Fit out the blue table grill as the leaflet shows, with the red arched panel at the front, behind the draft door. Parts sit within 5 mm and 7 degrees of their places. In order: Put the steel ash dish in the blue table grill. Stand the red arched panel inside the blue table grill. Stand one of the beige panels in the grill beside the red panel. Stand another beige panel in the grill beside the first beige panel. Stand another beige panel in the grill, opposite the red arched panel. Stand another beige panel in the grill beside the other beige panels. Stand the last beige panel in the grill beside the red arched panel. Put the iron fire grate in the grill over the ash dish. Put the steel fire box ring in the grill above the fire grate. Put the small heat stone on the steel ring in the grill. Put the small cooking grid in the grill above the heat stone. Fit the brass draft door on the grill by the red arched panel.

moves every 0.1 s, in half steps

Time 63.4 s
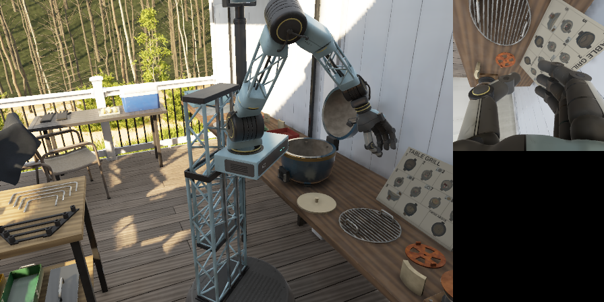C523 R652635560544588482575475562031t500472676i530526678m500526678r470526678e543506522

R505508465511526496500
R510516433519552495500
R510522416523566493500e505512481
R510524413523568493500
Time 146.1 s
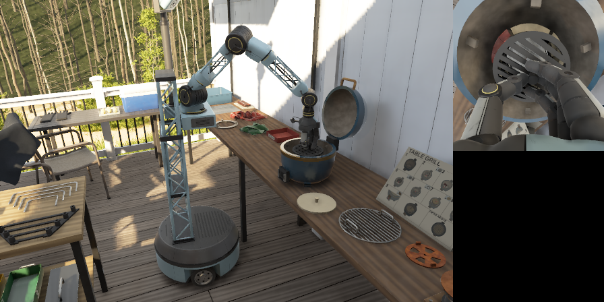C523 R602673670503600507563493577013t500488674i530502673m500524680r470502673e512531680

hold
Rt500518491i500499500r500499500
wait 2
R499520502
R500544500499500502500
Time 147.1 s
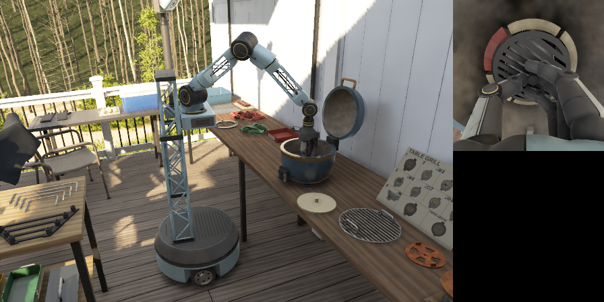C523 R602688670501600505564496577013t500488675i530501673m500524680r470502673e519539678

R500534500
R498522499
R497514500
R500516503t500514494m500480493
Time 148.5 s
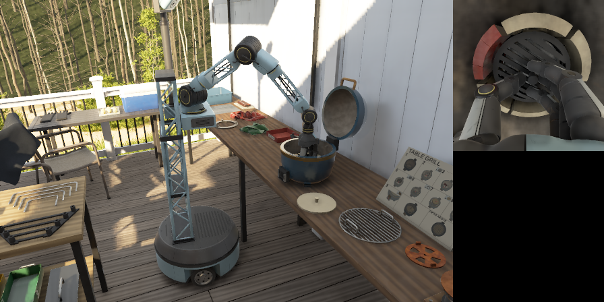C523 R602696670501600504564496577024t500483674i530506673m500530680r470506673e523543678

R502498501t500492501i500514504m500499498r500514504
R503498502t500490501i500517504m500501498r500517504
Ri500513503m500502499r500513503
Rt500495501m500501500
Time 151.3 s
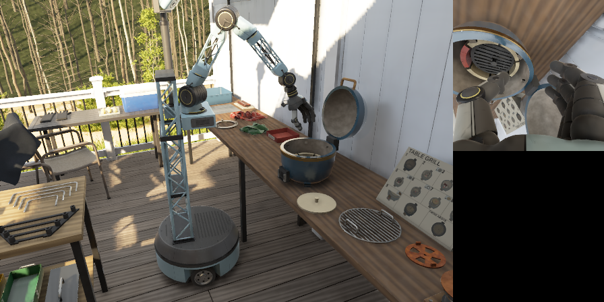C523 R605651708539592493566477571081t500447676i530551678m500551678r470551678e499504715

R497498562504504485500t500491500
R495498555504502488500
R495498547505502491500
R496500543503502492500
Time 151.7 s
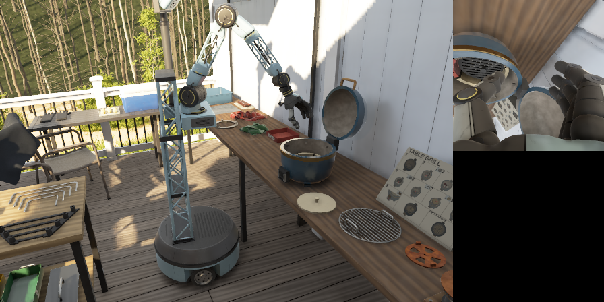C523 R604651719547588495566469569097t500439676i530559678m500559678r470559678e498501726

R495500545503502492500
R495498545505502491500
R495500545505502491500
R493502551505504491500
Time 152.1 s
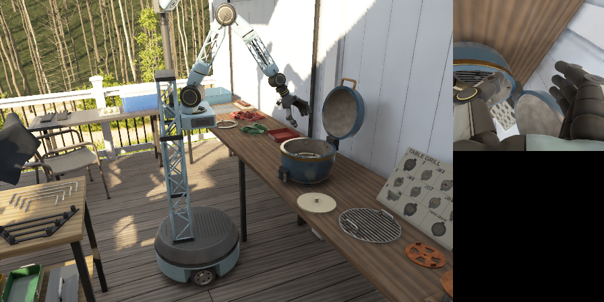C523 R604651729553585497564462566097t500439676i530559678m500559678r470559678e498500736

R493502561507504491500
R492500565509502489500e497496559
R490500561507502491500
R489502575510502490500
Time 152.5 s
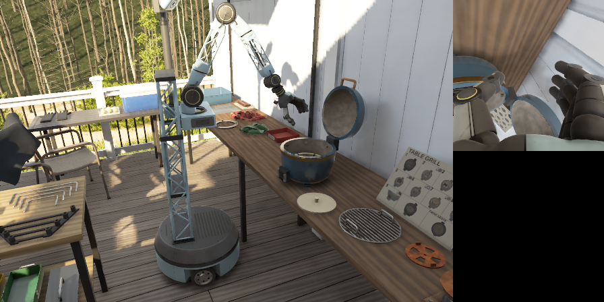C523 R602651741558581500563455563097t500439676i530559678m500559678r470559678e497499748

R482504603517504488500
R477504622521504486500
R471508636526504487500
R467510637527502491500
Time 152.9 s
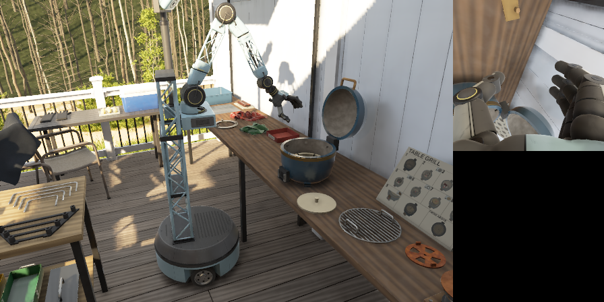C523 R598652768566574510560439552097t500439676i530559678m500559678r470559678e496500760

R466512636528502494500
R461512638528502497500
R457514637528500500500
R454514635530498504500
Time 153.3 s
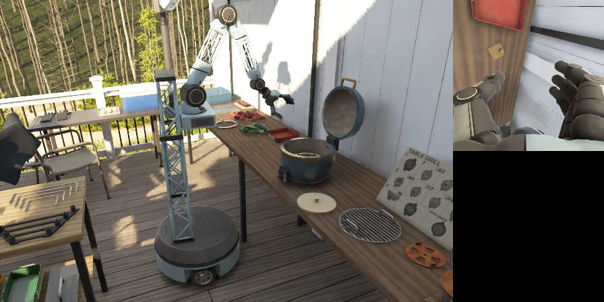C523 R590655798569569524559428538097t500439676i530559678m500559678r470559678e497502769

R452516631529498508500
R451516632527498511500
R447518634526498513500
R442520630523500516500
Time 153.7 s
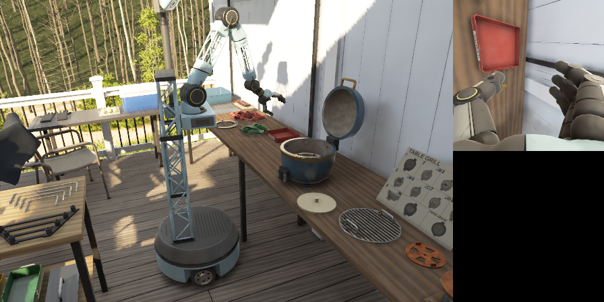C523 R580657823565567536563426525097t500439676i530559678m500559678r470559678e499505776

R440520626521500519500
R436520625519498521500
R433522623517498524500
R431522622516500525500
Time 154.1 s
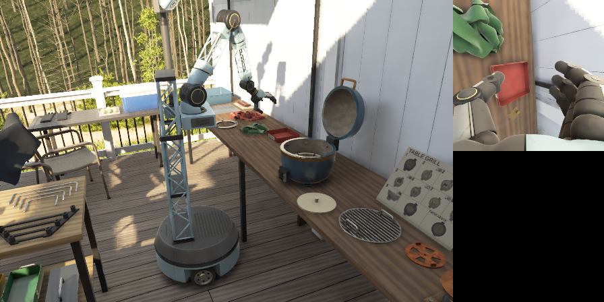C523 R565663854553570547575435513097t500439676i530559678m500559678r470559678e501508784

R426526618510500526500
R422526617507500526500
R419528614503500528500
R418528609500502528500
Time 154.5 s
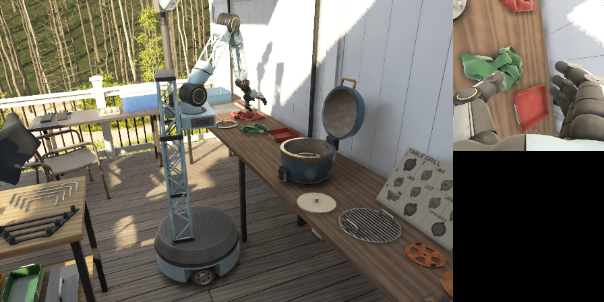C523 R548669880539577550586450509097t500439676i530559678m500559678r470559678e500513796

R419528602496502527500
R421526593494502526500
R429524576494502521500
R440520562492504517500
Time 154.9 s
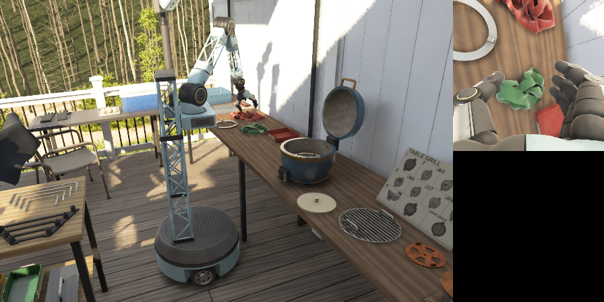C523 R532674898526584547594466508097t500439676i530559678m500559678r470559678e492518811

R444520558490504515500
R444520555490502515500
R444520550489502514500e435524559
R445520546487502513500e442526554
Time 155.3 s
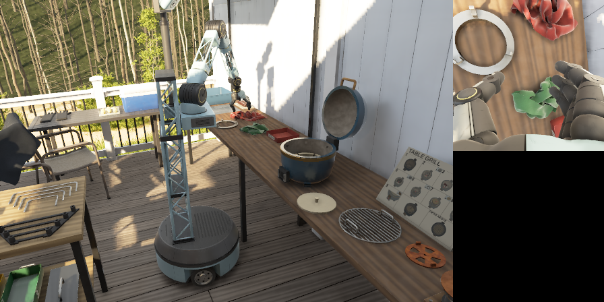C523 R518680912515591540598480508097t500439676i530559678m500559678r470559678e477523825

R445520546487504510500e454528548
R432528553482504513500e458540553
R412538565475504516500e449558567
R398548570468506515500e434576580
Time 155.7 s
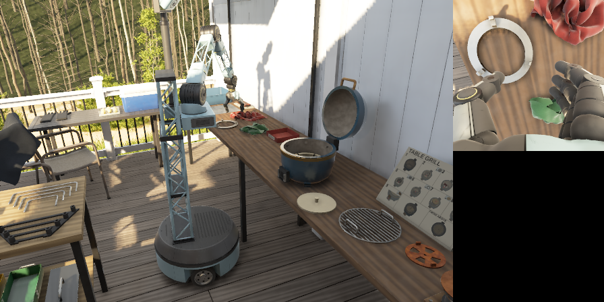C523 R503686923506596526599492507097t500439676i530559678m500559678r470559678e467532837

R398554564463506511500e427590585
R417552546465502508500e440590572
R449544526476500504500
R478528508488500503500
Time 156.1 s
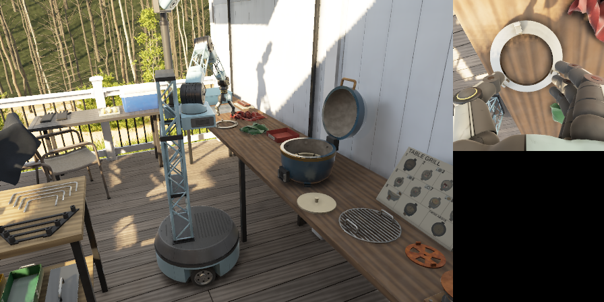C523 R485697933500600502600500506097t500439676i530559678m500559678r470559678e455549852

R493510499
R500500497500500500500
hold
R500500500
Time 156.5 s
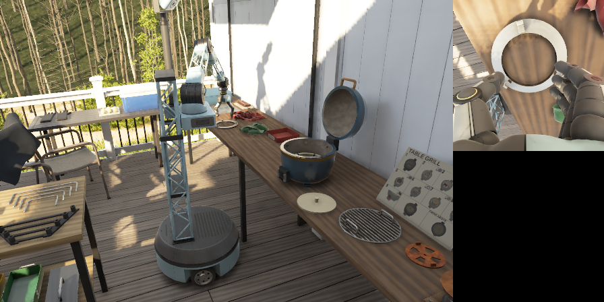C523 R484698933500600500600500506097t500439676i530559678m500559678r470559678e454551853

R500512500
R498534499
R497554500
R497564500
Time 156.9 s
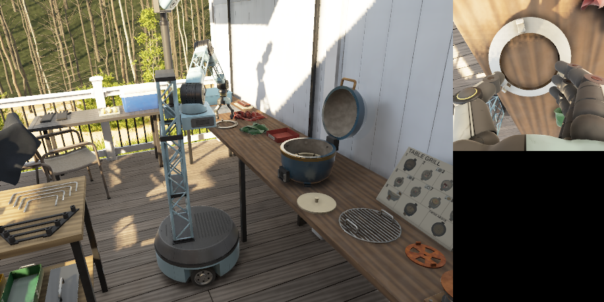C523 R484703933500600500600500506097t500439676i530559678m500559678r470559678e455556856

R497560500
R498548499
R498536499
R498528499
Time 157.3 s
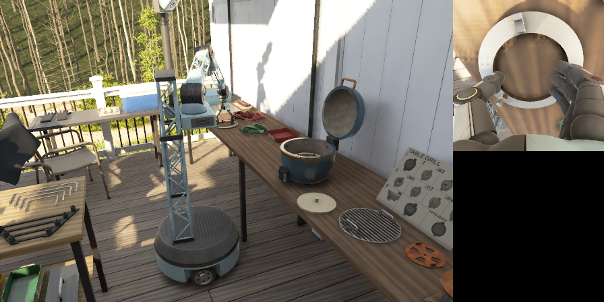C523 R483716933500600500600500506097t500439676i530559678m500559678r470559678e456563859

R498518499t500497500i500503500m500503500r500503500
R500508500t500493500i500506500m500506500r500506500
Rt500490500i500510500m500511500r500509500
Rt500490500i500510500m500512500r500509500
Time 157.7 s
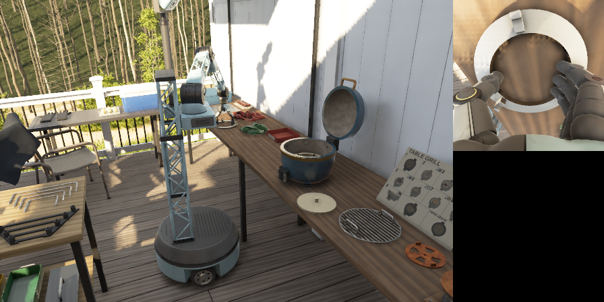C523 R483718933500600500600500506106t500434676i530565678m500564679r470565678e456565860

Rt500491499i500506500m500511499
Rt500490499m500505499
Rt500489498i500506499m500500499r500507499
Rt500488498m500497500
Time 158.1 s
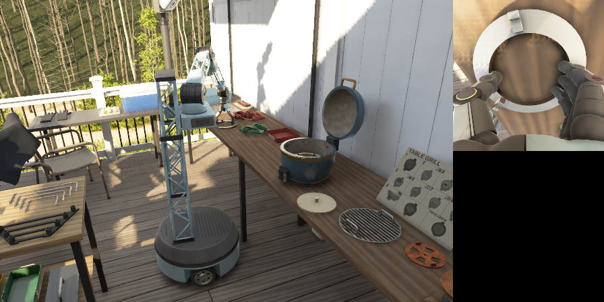C523 R484718933500600500600500506116t500433677i530566679m500573678r470565679e456565859

Rt500487498i500508499r500509499
Rt500486497i500508498r500510498
Rt500485497i500509498r500511498
Rt500484497i500510498r500512498
Rt500483497i500511498r500513498
R497502498t500482496i500512498r500514497
Rt500480496i500513498r500515497
Rt500479495i500514497r500516496
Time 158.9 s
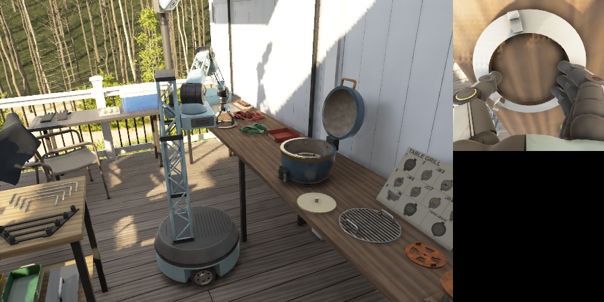C523 R483718933500600500600500506115t500433676i530566679m500571678r470565679e456565859

Rt500478495i500515497r500518496
Ri500516497r500519496
Rt500477495i500517497r500520496
Ri500518497r500521496
Rt500476494i500519496r500522495
Ri500520496r500523495
Rt500475494r500524495
Ri500521495
Rt500474493i500522495r500525494
Rt500473493r500526494
Ri500523494r500527493
Rt500472492i500524494r500528493
Rt500471492
Ri500525494r500529493
Rt500470492r500530492
Ri500526493
R501494498t500469491i500526493r500531491
R501482498t500468491i500527493
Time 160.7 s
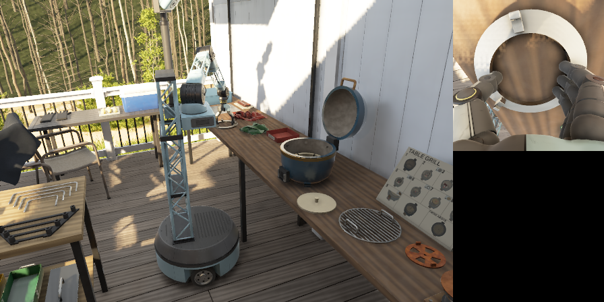C523 R483718933499600500600501506113t500435676i530568679m500571678r470567679e456564859

R500462500r500532491
R500440500t500466491i500527492
R500436500
R500446500t500465490r500532490
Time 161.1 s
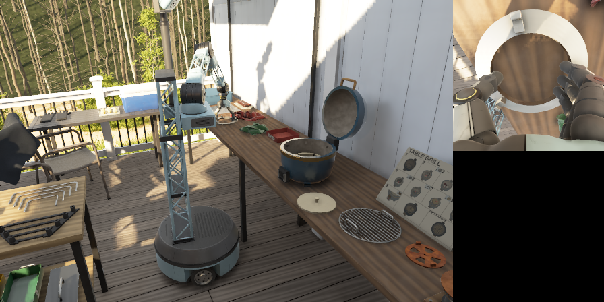C523 R483708933500600500600500506112t500436676i530569678m500571678r470568679e455557856

R500466500i500527492r500533490
R502484501t500464490
Rt500463489i500528492r500533490
R501498498r500534489
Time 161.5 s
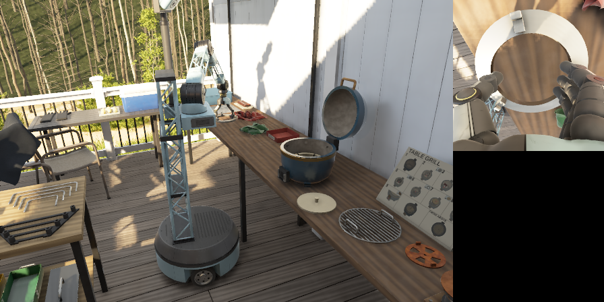C523 R483704933500600500600500506112t500436676i530569678m500571678r470568679e454555855

Rt500462489
hold
Rt500462488r500535489
Ri500529491
hold
Rr500535488
Rt500461489r500535488
Ri500529491r500536488
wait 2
Rr500536487
hold
Rr500537487
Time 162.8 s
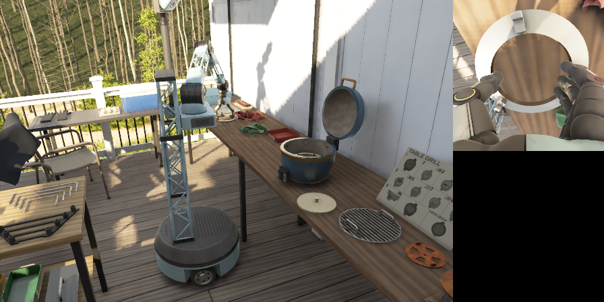C523 R483704933500600500600500506111t500437675i530570678m500571678r470569678e455555855

hold
Ri500529491
hold
Ri500530491
Rr500538487
hold
hold
hold
hold
Rr500539486
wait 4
Rr500540486
hold
R502486494
R508464481i500530490
R519444457
R536434426i500531490r500541485
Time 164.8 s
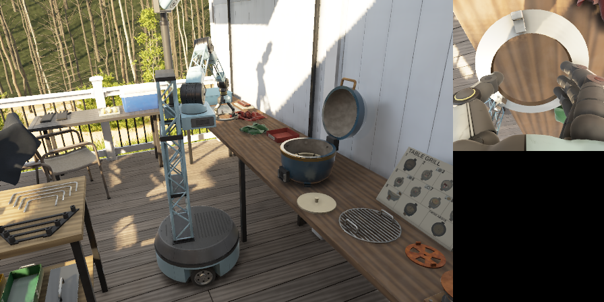C523 R485698929500600500600500506110t500437675i530570678m500571678r470570678e455548851

R546438404500504500500
R553446392500514500500
R556452388499524502500
R557458387497532500500
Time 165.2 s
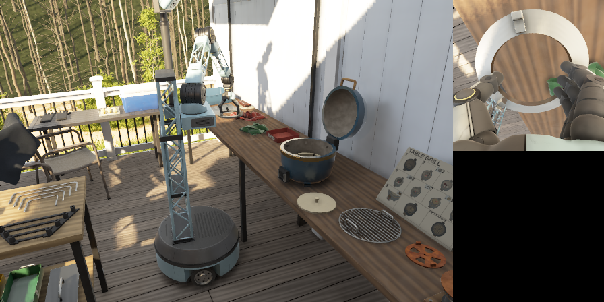C523 R496686907500600501600500496110t500437675i530570678m500571678r470570678e460531838

R558462385497538500500
R555466386497540500500
R559468384497540500500
R559470384500540500500r500542485
